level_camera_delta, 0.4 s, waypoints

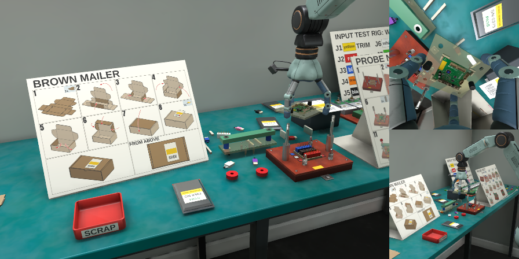R 305 313 857, -1 100 -1, 79 1 62, 116, tips 0 -66 147, 56 32 147, -59 33 147. Base. Camera 424, -2 39 92, 100 5 0

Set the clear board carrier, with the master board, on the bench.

R506542539501542499485t500508501i483493501m516494501 B499500500
